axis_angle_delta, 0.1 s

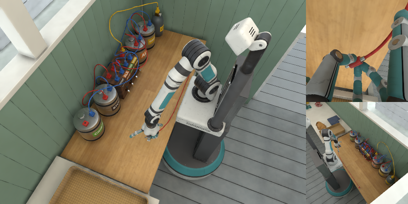R 288 330 108, 5 8 -100, -75 66 2, 11, tips 0 -14 145, 102 -33 139, 5 12 145, -6 12 144, -111 -36 130. Base. Camera 66 807 1395, 20 -48 -86, -93 -38 0

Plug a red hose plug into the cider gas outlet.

position: 1.1 0.1 0.8; rotation: 0.09 0.04 -1.00 19.6; gripper: 1.8; thumb: 0.0 3.2 -2.7; index: 0.0 0.0 0.0; middle: -1.4 -2.8 -2.4; ring: 1.2 -2.5 -2.1; little: 0.0 0.0 0.0
